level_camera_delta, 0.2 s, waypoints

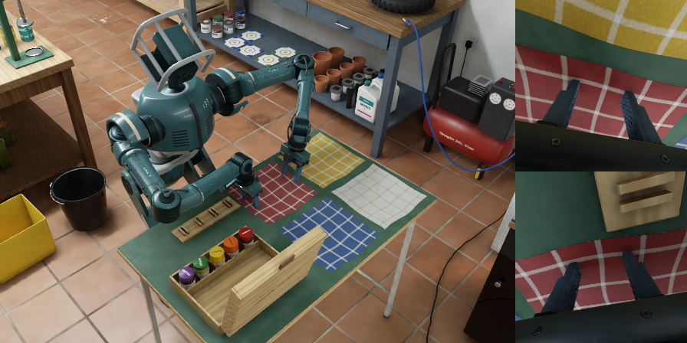R -28 1314 1365, 14 98 16, -68 -2 73, 52. L 121 1310 1499, -15 98 -15, 68 0 -73, 52. Base. Camera 1333, 0 65 76, 100 0 0

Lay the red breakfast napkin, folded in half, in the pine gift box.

R500502500 L500502500500500500500 B500500500
